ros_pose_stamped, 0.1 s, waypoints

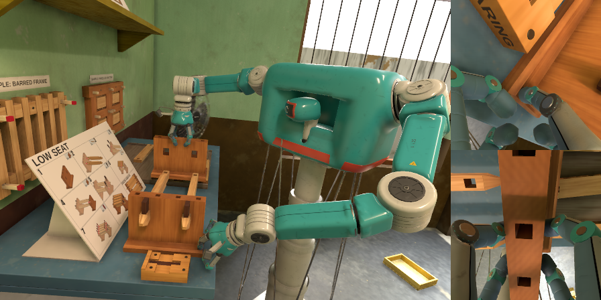R 347 -369 209, -2 -2 -100, -99 -10 2, 38, tips 0 -25 122, 27 0 123, 0 26 123, -26 0 121. L 492 -7 30, 20 -71 -68, 81 -27 52, 6, tips 0 0 123, 19 0 91, 0 -19 91, -19 0 91. Base. Camera 866 456 505, -64 -70 -31, -76 65 10
right_pose: {position: {x: 0.3471, y: -0.3687, z: 0.2093}, orientation: {x: 0.742, y: -0.671, z: -0.002, w: 0.012}}
right_gripper: {position: 0.0384}
right_thumb: {thumb_x: 0.0000, thumb_y: -0.0253, thumb_z: 0.1217}
right_index: {index_x: 0.0269, index_y: 0.0000, index_z: 0.1226}
right_middle: {middle_x: 0.0000, middle_y: 0.0265, middle_z: 0.1228}
right_ring: {ring_x: -0.0258, ring_y: 0.0000, ring_z: 0.1214}
left_pose: {position: {x: 0.4918, y: -0.0070, z: 0.0300}, orientation: {x: 0.789, y: 0.465, z: -0.101, w: 0.389}}
left_gripper: {position: 0.0056}
left_thumb: {thumb_x: 0.0000, thumb_y: -0.0001, thumb_z: 0.1232}
left_index: {index_x: 0.0194, index_y: 0.0000, index_z: 0.0909}
left_middle: {middle_x: 0.0000, middle_y: -0.0191, middle_z: 0.0908}
left_ring: {ring_x: -0.0194, ring_y: 0.0000, ring_z: 0.0909}
base: {forward: 0.0000, left: 0.0000, turn_left: 0.000}

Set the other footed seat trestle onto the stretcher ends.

right_pose: {position: {x: 0.3457, y: -0.3539, z: 0.1706}, orientation: {x: 0.741, y: -0.670, z: -0.002, w: -0.041}}
right_gripper: {position: 0.0239}
right_thumb: {thumb_x: 0.0000, thumb_y: -0.0034, thumb_z: 0.1101}
right_index: {index_x: -0.0079, index_y: 0.0010, index_z: 0.1006}
right_middle: {middle_x: 0.0020, middle_y: -0.0084, middle_z: 0.0998}
right_ring: {ring_x: 0.0052, ring_y: 0.0010, ring_z: 0.1045}
left_pose: {position: {x: 0.4920, y: -0.0070, z: 0.0274}, orientation: {x: 0.791, y: 0.465, z: -0.101, w: 0.384}}
left_gripper: {position: 0.0068}
left_thumb: {thumb_x: 0.0000, thumb_y: 0.0002, thumb_z: 0.1239}
left_index: {index_x: 0.0187, index_y: 0.0000, index_z: 0.0916}
left_middle: {middle_x: 0.0000, middle_y: -0.0196, middle_z: 0.0912}
left_ring: {ring_x: -0.0187, ring_y: 0.0000, ring_z: 0.0916}
base: {forward: 0.0005, left: 0.0000, turn_left: -0.001}
